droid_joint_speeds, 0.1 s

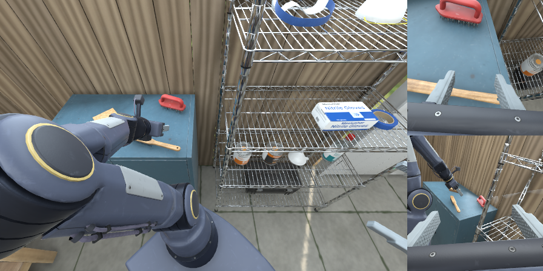R joints -18 -4 -27 115 62 91 47, 315 -102 365, -5 100 -7, 94 7 33, 110. L joints 45 -26 -27 136 41 22 98, 211 492 153, 60 36 -72, 53 -85 2, 60. Torso joints 540. Camera 24 54 648, 44 44 -78, 71 -71 0

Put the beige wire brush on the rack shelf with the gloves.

[0.00, 0.00, 0.00, 0.00, 0.00, 0.00, 0.00, 0.00, -0.17, 0.00, 0.07, 0.23, 0.42, -0.83, 0.16, 0.46, 0.000]
